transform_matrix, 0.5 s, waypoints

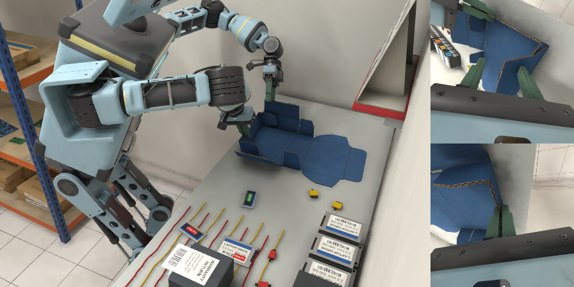R 427 123 50, 33 22 -92, -93 27 -26, 2. L 505 244 127, 1 -69 -73, 20 71 -67, 60. Base. Camera 477 -1034 806, -11 82 -57, 99 14 -1
right matrix: -0.187 -0.927 0.326 0.427 -0.938 0.267 0.222 0.123 -0.293 -0.265 -0.919 0.050; gripper: 0.002
left matrix: -0.979 0.204 0.009 0.505 0.143 0.714 -0.686 0.244 -0.147 -0.670 -0.728 0.127; gripper: 0.060
base: 0.000 0.000 0.000

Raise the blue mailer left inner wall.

right matrix: -0.180 -0.933 0.311 0.427 -0.940 0.256 0.224 0.124 -0.288 -0.252 -0.924 0.044; gripper: 0.041
left matrix: -0.958 0.261 0.116 0.548 0.187 0.880 -0.437 0.262 -0.216 -0.397 -0.892 0.150; gripper: 0.050
